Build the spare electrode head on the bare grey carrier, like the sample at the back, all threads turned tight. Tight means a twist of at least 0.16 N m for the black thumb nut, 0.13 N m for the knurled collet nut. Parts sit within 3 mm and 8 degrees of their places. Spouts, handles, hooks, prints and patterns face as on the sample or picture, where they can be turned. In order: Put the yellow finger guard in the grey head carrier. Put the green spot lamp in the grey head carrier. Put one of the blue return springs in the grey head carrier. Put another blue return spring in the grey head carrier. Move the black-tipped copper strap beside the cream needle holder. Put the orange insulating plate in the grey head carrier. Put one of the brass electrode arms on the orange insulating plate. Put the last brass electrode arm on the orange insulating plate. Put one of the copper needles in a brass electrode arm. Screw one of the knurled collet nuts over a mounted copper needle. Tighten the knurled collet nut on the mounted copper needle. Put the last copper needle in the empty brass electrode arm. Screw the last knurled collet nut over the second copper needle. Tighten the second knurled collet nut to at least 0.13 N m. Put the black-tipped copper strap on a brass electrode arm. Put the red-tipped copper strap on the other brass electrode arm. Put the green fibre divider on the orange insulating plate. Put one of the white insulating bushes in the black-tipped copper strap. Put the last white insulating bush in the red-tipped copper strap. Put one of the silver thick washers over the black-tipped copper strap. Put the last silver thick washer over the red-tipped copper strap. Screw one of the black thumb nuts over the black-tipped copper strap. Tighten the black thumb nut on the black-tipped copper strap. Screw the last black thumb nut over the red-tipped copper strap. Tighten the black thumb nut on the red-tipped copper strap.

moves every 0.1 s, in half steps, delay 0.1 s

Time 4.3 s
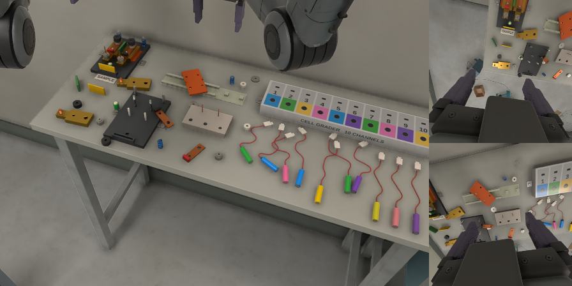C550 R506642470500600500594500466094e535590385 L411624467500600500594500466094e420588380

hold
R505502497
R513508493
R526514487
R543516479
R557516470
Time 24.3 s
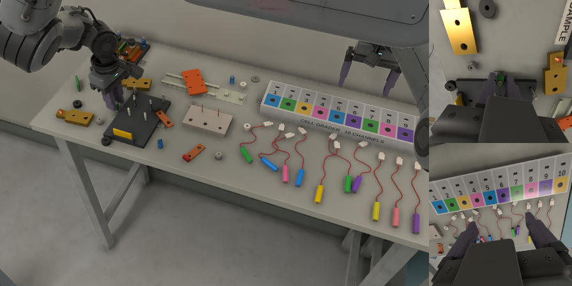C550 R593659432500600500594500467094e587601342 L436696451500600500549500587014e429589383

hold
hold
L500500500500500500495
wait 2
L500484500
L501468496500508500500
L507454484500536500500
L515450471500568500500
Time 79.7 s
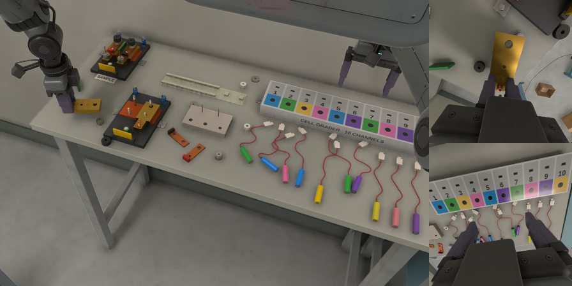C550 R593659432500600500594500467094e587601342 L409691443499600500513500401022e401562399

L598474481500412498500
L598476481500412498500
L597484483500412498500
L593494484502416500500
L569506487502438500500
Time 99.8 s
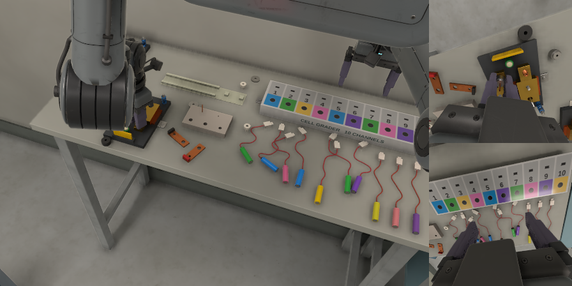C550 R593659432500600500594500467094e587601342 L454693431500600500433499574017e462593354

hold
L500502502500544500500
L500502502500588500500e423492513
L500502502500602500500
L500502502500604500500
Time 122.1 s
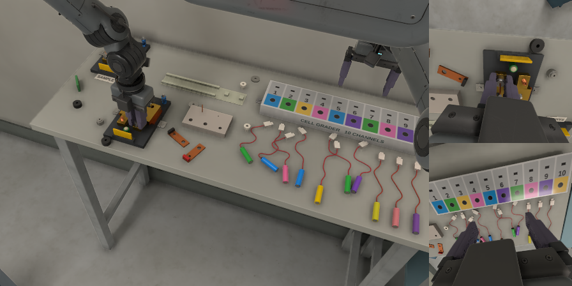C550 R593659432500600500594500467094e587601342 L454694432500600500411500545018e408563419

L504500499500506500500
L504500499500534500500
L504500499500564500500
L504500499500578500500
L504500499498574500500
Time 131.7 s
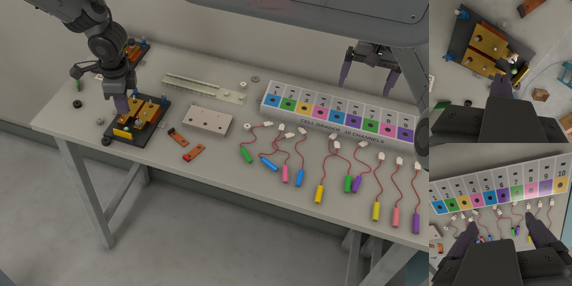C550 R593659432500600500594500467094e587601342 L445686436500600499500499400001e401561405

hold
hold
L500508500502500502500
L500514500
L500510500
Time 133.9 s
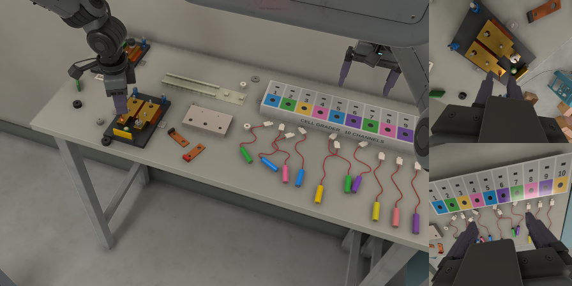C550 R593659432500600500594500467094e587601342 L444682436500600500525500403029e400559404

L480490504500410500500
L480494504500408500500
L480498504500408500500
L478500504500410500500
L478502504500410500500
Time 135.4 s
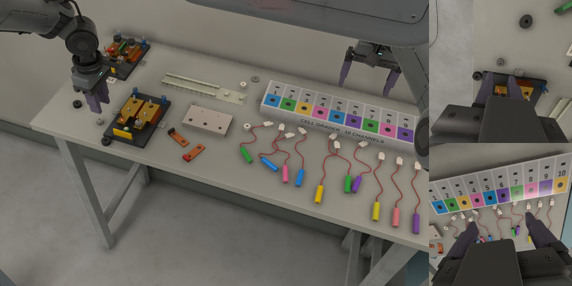C550 R593659432500600500594500467094e587601342 L429686439500600500527500596029e411574378

L491518504502410502500e589564454
L490520500500418502500e608568459
L492522500500430500500e605558475
L492516502500452500500e577538489
L496506501500480502500e534516497
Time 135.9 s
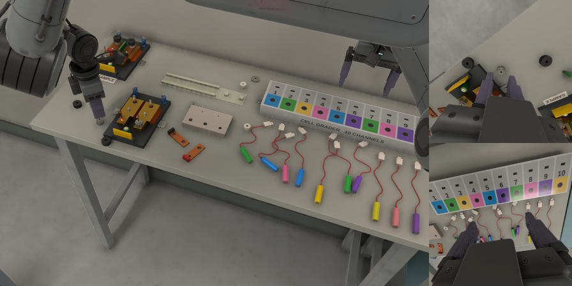C550 R594659432500600500594500467094e587601342 L426692439501600500451501587029e438592368

hold
hold
hold
L500526500e514508508
L498548500e518512517
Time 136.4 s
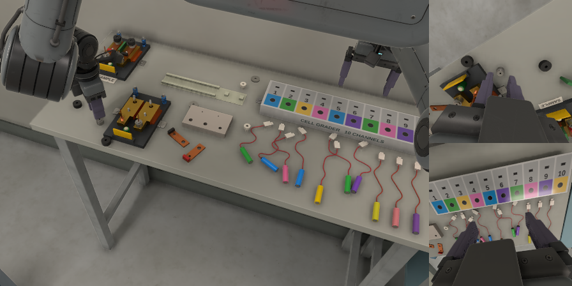C550 R593659432500600500594500467094e587601342 L426692440500600500450500586029e439592368

L502546500
L500530500
hold
L500504500
hold
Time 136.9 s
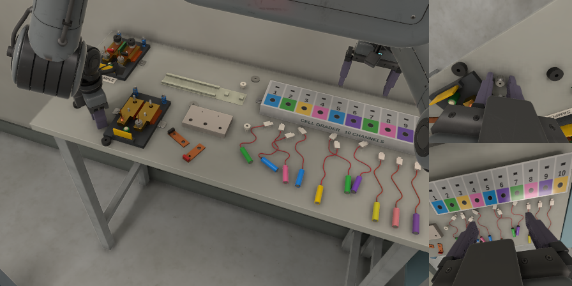C550 R593659432500600500594500467094e587601342 L426701439500600500450500586029e441594371

hold
L500498502500500500485
hold
L500500500
hold
hold
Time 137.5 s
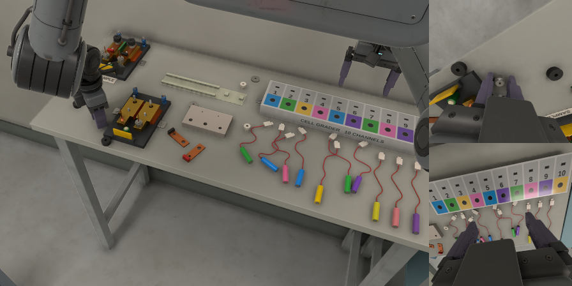C550 R593659432500600500594500467094e587601342 L426701440500600500450500586017e441594371

hold
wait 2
L500486500
L502470500500498500500
L508450500500488500500e536506475
L518434497500478500500e573516469
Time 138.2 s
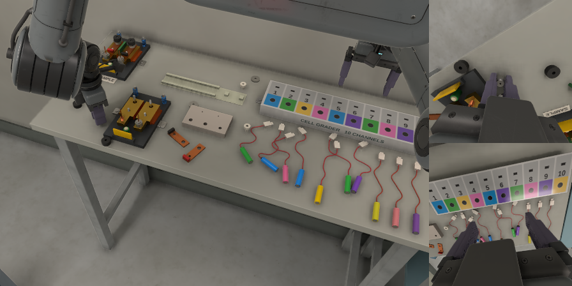C550 R593659432500600500594500467094e587601342 L426698440500600500449500586017e441593370

L531430492500472500500e600520470
L541432490500468500500e610516477
L551440488500468500500e598506479
L556454485498472500500
L547470489498480500500
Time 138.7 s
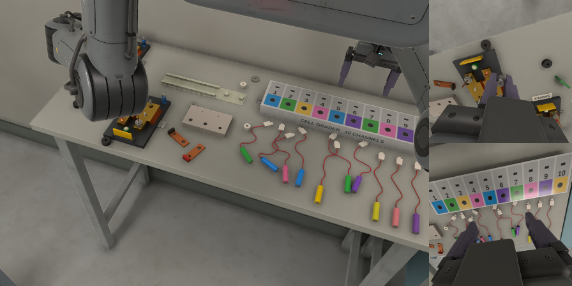C550 R593659432500600500594500467094e587601342 L437679437500600501427499568017e470597361

L531484494500488500500
L516492499
L506498499500498500500
hold
hold
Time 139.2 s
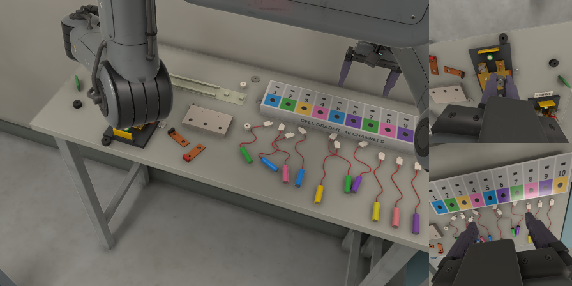C550 R593659432500600500594500467094e587601342 L443675436500600500422500562017e473596358

L500518500
L500536500498500498500
L500542498
L500542502500500498500e489502506
L500536500
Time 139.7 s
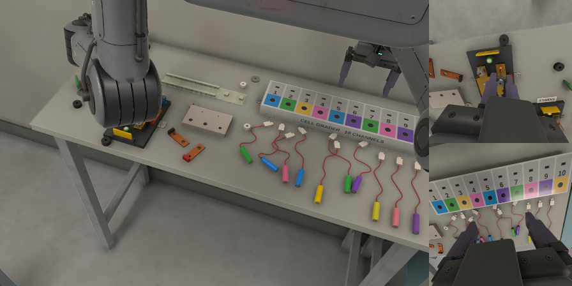C550 R593659433500600500594500467094e587601342 L443683436500600499422501562017e469596359

L502524502
L498512500
hold
hold
hold
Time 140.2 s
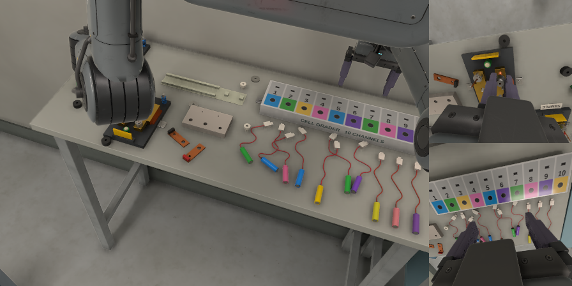C550 R593659432500600500594500467094e587601342 L443688436501600499422501562017e467596360

L500514500502500502500
L500528500
L498526500502500502500
L500518502
hold
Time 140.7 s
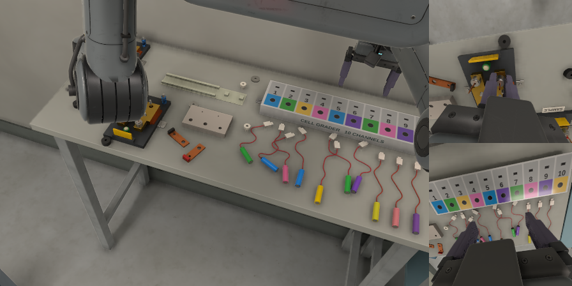C550 R593659432500600500594500467094e587601342 L443692436500600500422500562017e464596360

L500502500
hold
hold
hold
L500502502500544500500
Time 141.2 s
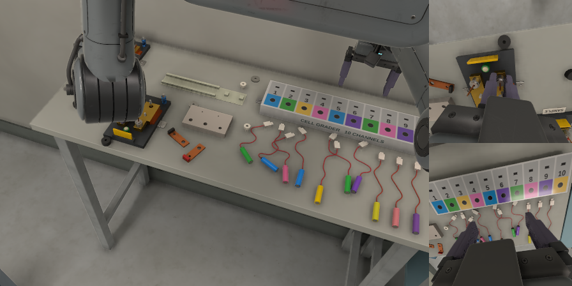C550 R593659432500600500594500467094e587601342 L443693436500600501422499562017e464596360

L500502502500588500500e427490502
L500502502498602500500
L502502502498604500500
L502502502500604500500e410476520
L502502502500606500500
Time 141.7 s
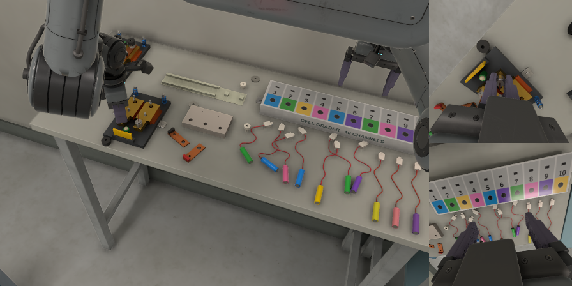C550 R593659432500600500594500467094e587601342 L442693436499600500491500600017e442591362

L502502502500606500500
L502502502498604500500
L502502502498604500500
L502502500498604498500e430466550
L502502500500604498500
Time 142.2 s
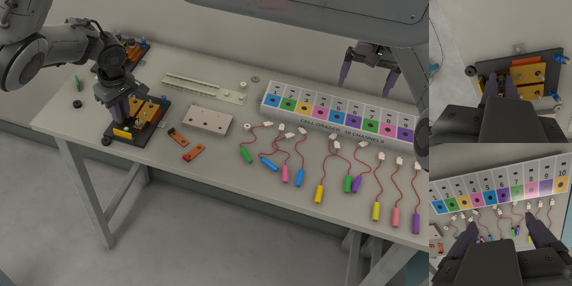C550 R593659432500600500594500467094e587601342 L442693436499600501579500562017e421583372

L502502500500604500500
L502502502498604500500
L502502502498602500500
L502502502500602500500
L502502500500604500500
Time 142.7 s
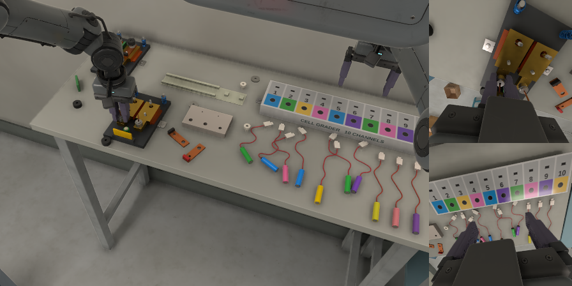C550 R593659432500600500594500467094e587601342 L442693436500600501595500468017e409574386

L502502502498604500500
L502502502498602500500
L502502502500602500500
L502502502500602500500
L502502502500602500500
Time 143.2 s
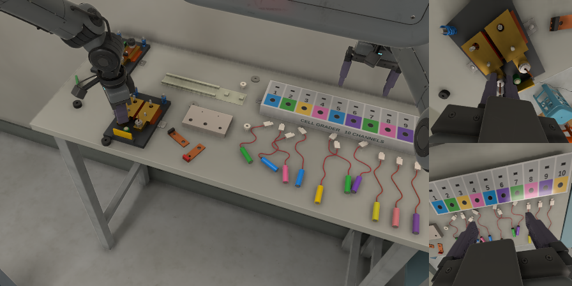C550 R593659432500600500594500467094e587601342 L442693436500600501525501403017e405567399

L502502502500604500500
L502502502500604500500
L500502502498602500500
L500502502498602500500
L502502502500602500500
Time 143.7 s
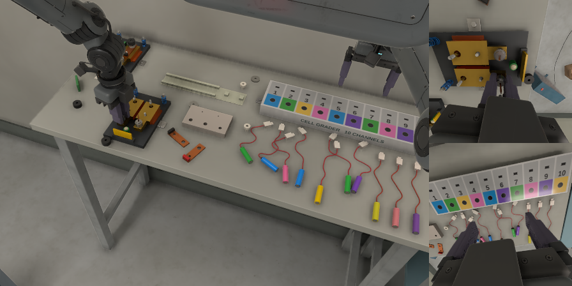C550 R593659432500600500594500467094e587601342 L442693436500600500441500420017e404564407

L502502502500602500500
L502502502500602500500
L502502502500604500500
L502502502500604500500
L502502502500602500500
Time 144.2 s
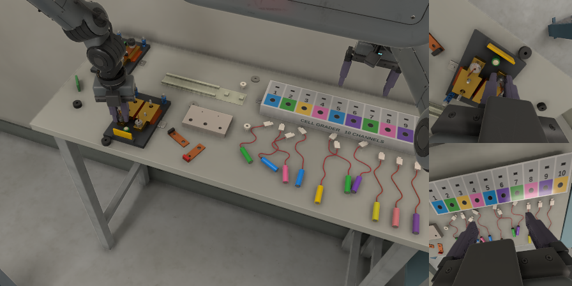C550 R593659432500600500594500467094e587601342 L442693436500600500400500505017e404561414

L502502502500602500500
L502502502498604500500
L502502500498596500500
L502502500500558500500
L502502500500520500500
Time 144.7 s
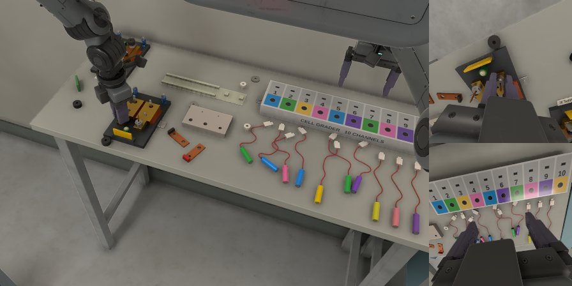C550 R593659433500600500594500467094e587601342 L442693436500600500452500588017e405559419

hold
hold
L502502500500498500509
hold
hold
hold
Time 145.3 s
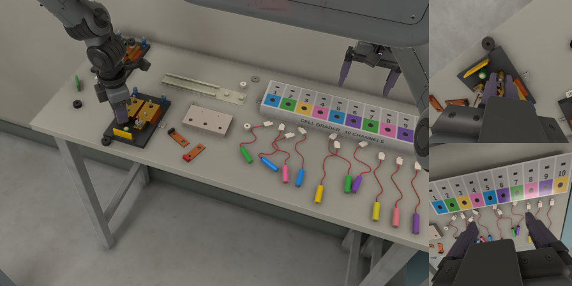C550 R593659432500600500594500467094e587601342 L442693436499600501455499590021e405559419

L502500502
hold
L500500502500494500500
L500500500500456500500
L500500500500416500500
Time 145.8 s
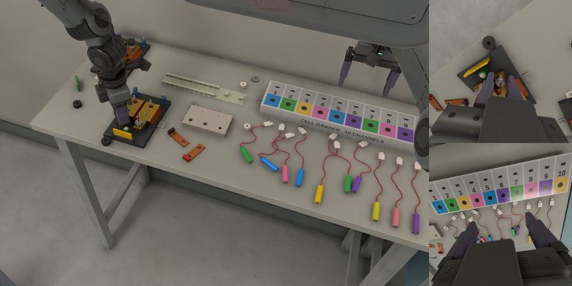C550 R593659432500600500594500467094e587601342 L443694436499600500449499586026e405560418

L500500498500400500500
L500500500502398500500
L500500500502398500500
L500500500500398498500
L500500500500398498500
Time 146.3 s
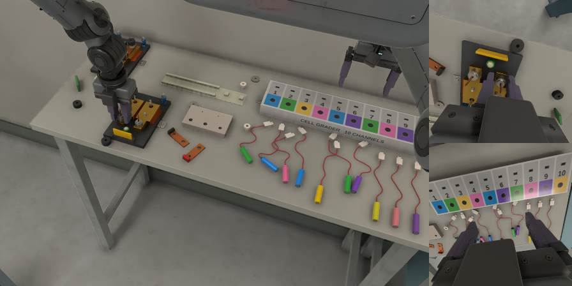C550 R593659432500600500594500467094e587601342 L443693436499600500402499518026e404561415

L500500500500396500500
L500500498500398500500
L500500500502398500500
L500500500500396500500
L500500500500396500500
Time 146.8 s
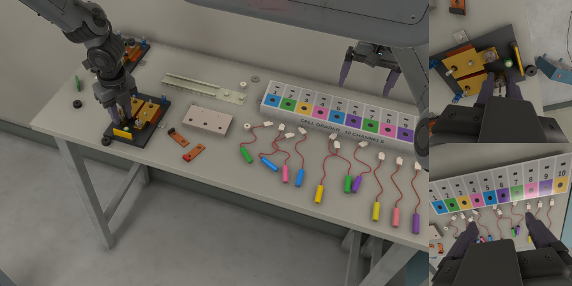C550 R593659432500600500594500467094e587601342 L443693436500600501438500422026e404564407

L500500500500398500500
L500500500500398500500
L500500500500398500500e506520458
L500500500500398500500
L500500498500398500500
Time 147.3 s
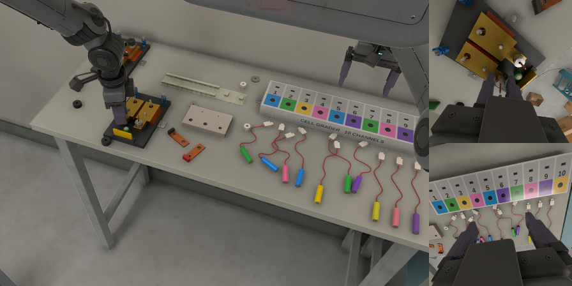C550 R593659433500600500594500467094e587601342 L443693436500600500531500405026e405569397

L500500502502398500500
L502500500502398500500
L502500500500396500500
L500500500500396500500
L500500500500398500500
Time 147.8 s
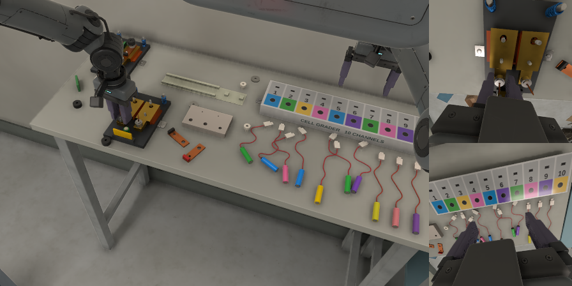C550 R593659432500600500594500467094e587601342 L443693436500600500597500474026e411576384

L500500500500398500500
L500502500502398500500
L500502500502398500500
L500500500500398500500
L500500500500398500500e565530459
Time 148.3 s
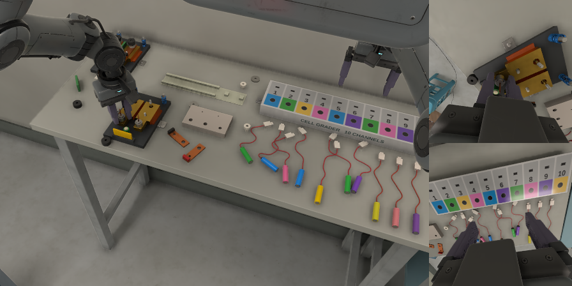C550 R593659432500600500594500467094e587601342 L443693436500600500575500566026e426585369

L500500500500398500500
L500500500500398500500
L502500502502398500500
L500500500502398502500e579522476
L500500500500398502500
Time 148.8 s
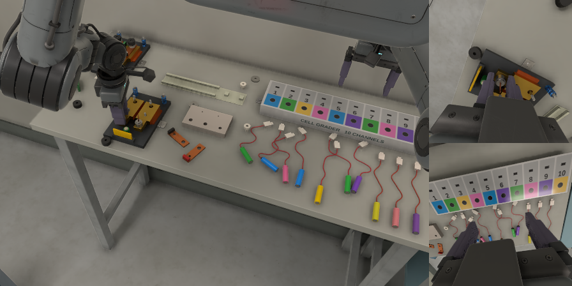C550 R593659432500600500594500467094e587601342 L443693436500600500485500599026e447593361

L498498502500398500500
L500500502500406500500
L500500500500444500500e557508499
L500500500500482502500
hold
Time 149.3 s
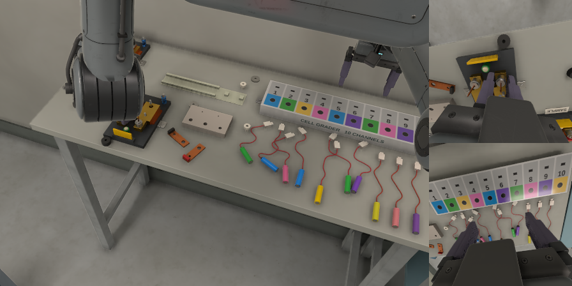C550 R594659432500600500594500467094e587601342 L443693436501600500422500563026e465596361

hold
L500500500500502500488
hold
hold
hold
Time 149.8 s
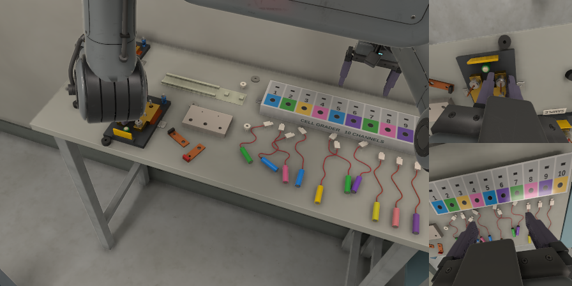C550 R593659432500600500594500467094e587601342 L443693436500600500422500562019e465596360

hold
hold
hold
hold
L500500502500544500500
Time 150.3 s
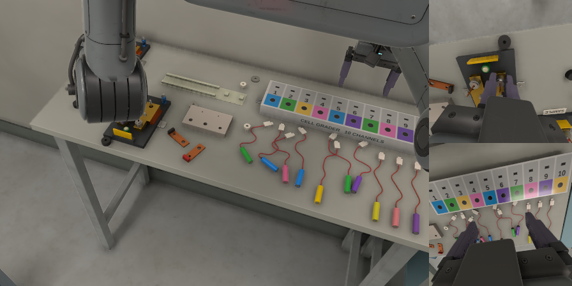C550 R593659432500600500594500467094e587601342 L443693436500600500422500562018e465596360

L500500502500588500500
L498500502500602500500e419486502
L500500502500602500500
L500500500500602500500
L500500500500602500500e413474523
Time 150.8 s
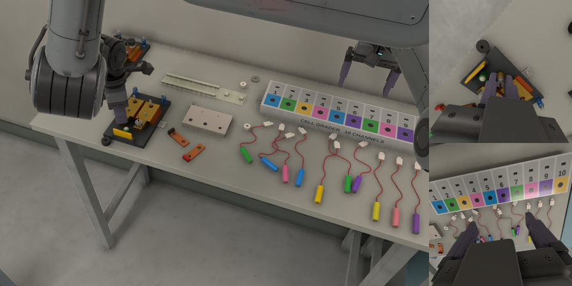C550 R593659432500600500594500467094e587601342 L442693436499600501493499600018e444592361

L500500500498602500500
L500500500498602500500
L502500500500602500500
L500500500500602500500
L500500500498602500500e435464553
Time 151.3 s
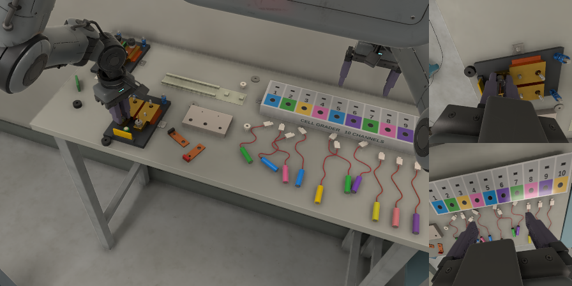C550 R593659432500600500594500467094e587601342 L443693436500600501580500561018e423583371

L500500500498602500500
L500500500500602500500
L500500500500600500500
L500500500498600502500
L500500500498602502500
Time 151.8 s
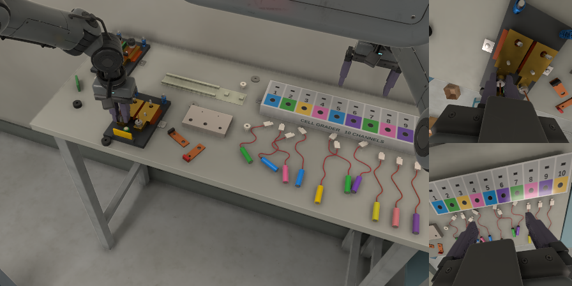C550 R593659432500600500594500467094e587601342 L443693436500600501595500468018e410574386

L500500500500604500500
L500500500500602500500
L500500500500602500500
L500500500500602500500
L500500500500602502500
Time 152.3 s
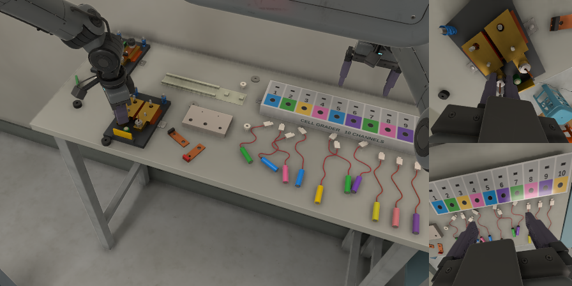C550 R593659432500600500594500467094e587601342 L442694436500600501525500403018e405567399

L500500500500602502500
L500500500500602500500
L500500500498604500500
L500500502500604502500
L500500502500602500500
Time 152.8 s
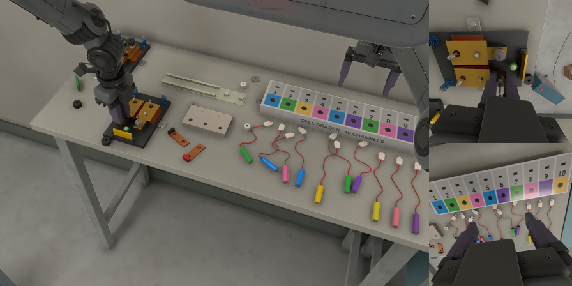C550 R593659432500600500594500467094e587601342 L442694436500600500433500426018e404563408

L502500500500602500500
L500500500500602500500
L500500500500602500500
L500500500500604500500
L500500500500604502500
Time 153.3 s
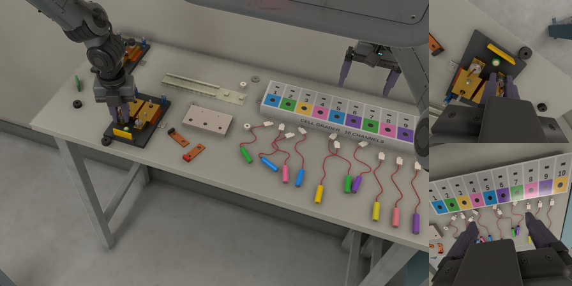C550 R593659432500600500594500467094e587601342 L442694436500600500401500515018e404561415

L500500500500602502500
L502500500500602500500
L500500500500596500500
L500500502500560500500
hold
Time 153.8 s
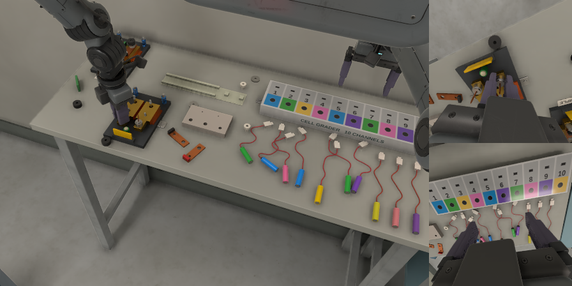C550 R593659432500600500594500467094e587601342 L442694436500600501452499588018e405559419

hold
L500500500500500500500
L500500500500500500510
L500500500500500500508
hold
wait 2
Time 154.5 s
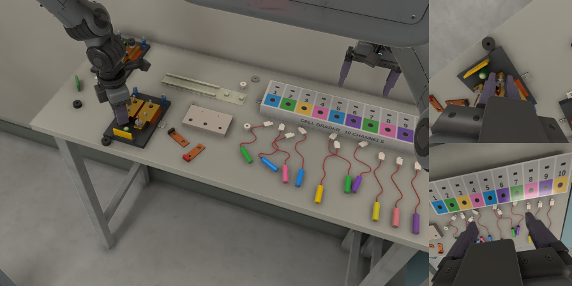C550 R593659432500600500594500467094e587601342 L442694436500600500456500590028e405559419

hold
L500500500500492500500
L500500500500456500500
L500500500500418500500
L500500498500400500500
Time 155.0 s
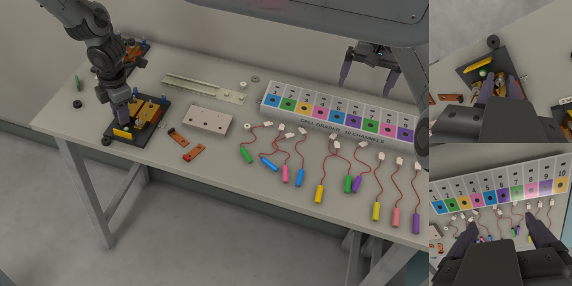C550 R593659432500600500594500467094e587601342 L442694436500600500429500570026e405560417

L500500500500396500500
L500500500500398500500
L500500500502398500500
L500500500502396500500
L502500500500396500500
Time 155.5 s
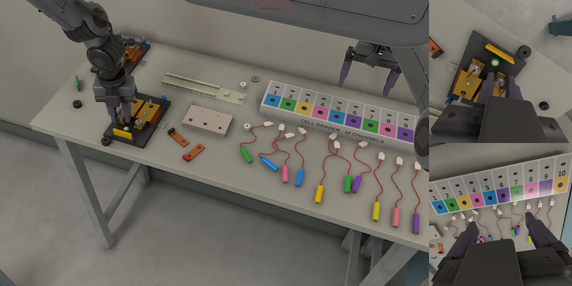C550 R593659432500600500594500467094e587601342 L442694436500600501402500479026e404562412

L500500502500398500500
L500500500500398500500
L500500498500398500500
L500500500500398500500e501516465
L500500500500396500500
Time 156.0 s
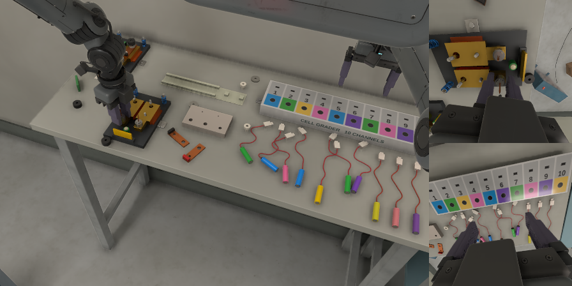C550 R593659432500600500594500467094e587601342 L442694436500600500454500411026e404564407

L500500498500396500500
L500500502502398500500
L500500502502398500500
L500500500500398500500
L500500500500398500500
